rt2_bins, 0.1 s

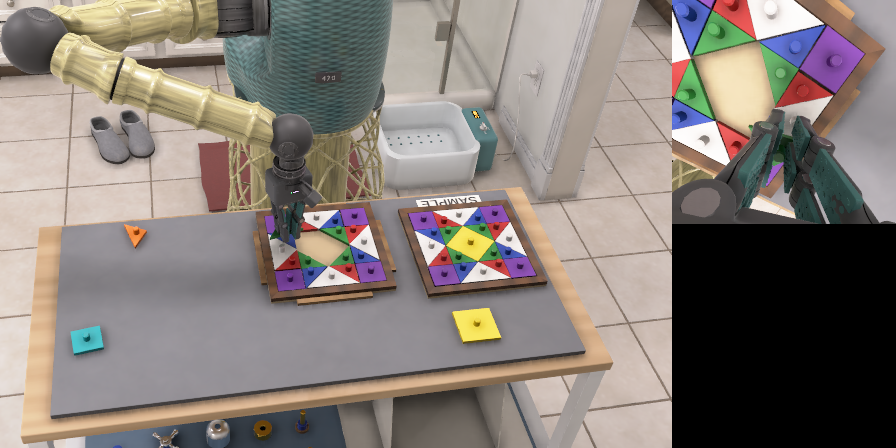R 556 -142 927, 0 0 -100, 28 -96 0, 12. Base. Camera 1800 -341 2124, -71 17 -68, 18 98 6

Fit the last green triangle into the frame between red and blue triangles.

0 126 134 128 130 128 143 255 128 128 128
